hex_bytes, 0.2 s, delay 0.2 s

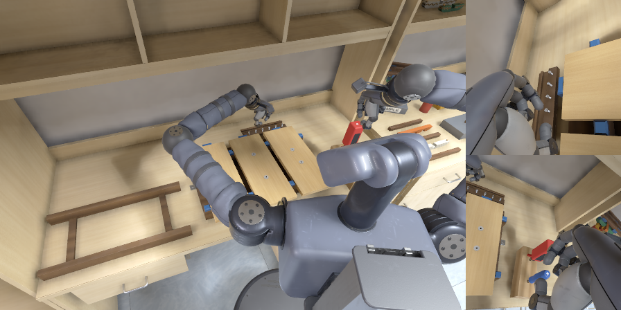R 376 489 601, 0 100 0, 8 0 100, 10, tips 18 29 106, 18 65 108, 6 43 74, -10 40 66, -22 39 59. L 132 729 885, 0 100 2, -68 2 -74, 10, tips 17 -29 106, 18 -65 108, 6 -44 74, -10 -40 66, -21 -39 60. Base. Camera 1624, 0 72 69, 100 -1 0

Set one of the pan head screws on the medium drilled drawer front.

800800800800800800E558008008008008008008008008008008008008008008006B57AA9777CD8136C3E54800800800800800800800800800800800800800800800800800800
